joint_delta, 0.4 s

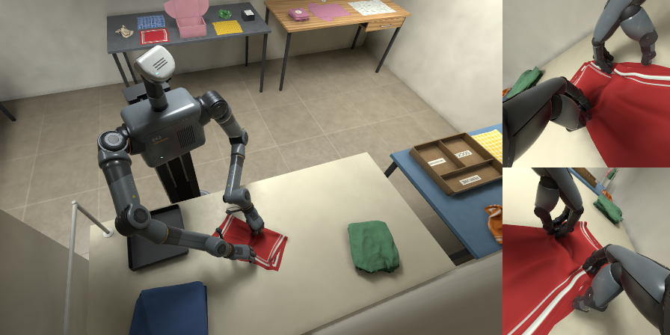R joints 72 27 -116 74 33 -5 61, 571 44 23, 1 3 -100, 53 85 3, 60, tips 16 8 124, 27 85 125, 6 85 124, -16 85 121. L joints 0 28 -41 102 -13 -61 62, 498 161 23, 3 0 -100, -98 -17 -3, 0, tips 18 -45 121, 25 -60 125, 6 -59 125, -13 -52 121. Torso joints 768. Base. Camera 869 -169 1252, -46 36 -81, 57 82 4

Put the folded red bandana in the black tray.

R496496500493500502498501t500500500i500500500m500500500r500500500 Lt505471483i498524489m500512495r500500500 B500500500
